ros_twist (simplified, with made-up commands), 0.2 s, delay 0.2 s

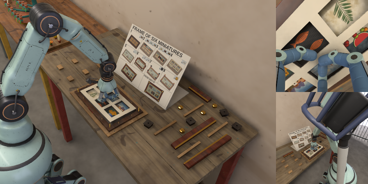R 376 -138 30, 1 10 -99, 100 7 2, 7, tips 0 -19 133, 2 1 130, -11 8 133. Base. Camera -368 -892 1075, 58 43 -69, 61 -80 1

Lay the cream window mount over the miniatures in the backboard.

twist: {linear: {x: -0.001, y: -0.004, z: -0.007}, angular: {x: 0.00, y: 0.07, z: -0.13}}
gripper: {position: 0.000}
thumb: {thumb_x: 0.000, thumb_y: 0.000, thumb_z: 0.000}
index: {index_x: 0.000, index_y: 0.000, index_z: 0.000}
middle: {middle_x: 0.000, middle_y: 0.000, middle_z: 0.000}
cmd_vel: {linear: {x: 0.000, y: 0.000}, angular: {z: 0.00}}
